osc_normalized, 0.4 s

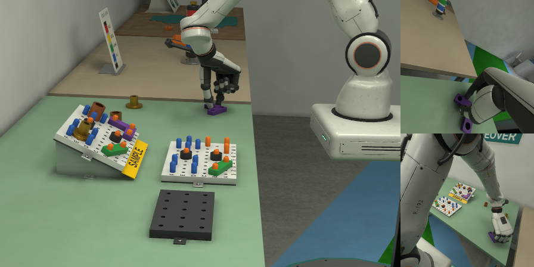R 461 -283 22, -2 -1 -100, -62 -78 2, 6, tips 21 48 176, 22 88 178, 9 61 100, -14 57 89, -30 56 80. Camera 595 1799 591, -4 -95 -31, -100 3 3

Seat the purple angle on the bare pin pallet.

[-0.001, 0.002, 0.058, 0.001, 0.001, 0.014, 1.00, 0.000, 0.000, 0.000, 0.000, 0.000, 0.000, 0.003, -0.002, -0.032, 0.001, 0.007, -0.032, -0.004, 0.009, -0.022]
